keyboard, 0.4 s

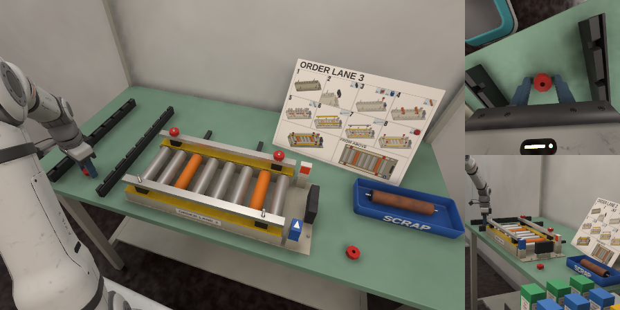R -455 607 535, 0 100 0, -83 0 56, 42. Base. Camera 616, 1 71 71, 100 -1 0

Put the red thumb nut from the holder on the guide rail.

> f2 x40
